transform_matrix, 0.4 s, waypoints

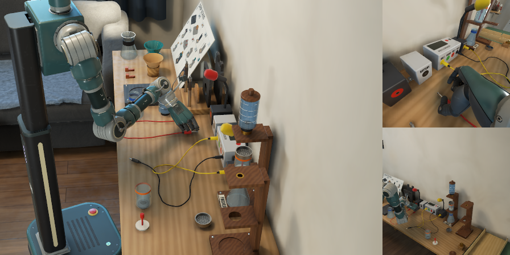R 525 -131 801, 47 0 -88, 5 -100 3, 21, tips 16 22 106, 17 72 108, 7 43 74, -10 41 66, -22 39 60. Base. Camera -358 -1776 2175, 38 71 -59, 90 -44 4
matrix: 0.879 0.048 0.474 0.525 0.057 -0.998 -0.003 -0.131 0.473 0.030 -0.880 0.801; gripper: 0.021; thumb: 0.016 0.022 0.106; index: 0.017 0.072 0.108; middle: 0.007 0.043 0.074; ring: -0.010 0.041 0.066; little: -0.022 0.039 0.060
base: 0.000 0.000 0.000

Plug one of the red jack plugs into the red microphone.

matrix: 0.763 0.436 0.477 0.518 0.389 -0.899 0.200 -0.039 0.517 0.033 -0.856 0.785; thumb: 0.017 0.021 0.107; index: 0.016 0.072 0.108; little: -0.021 0.039 0.059
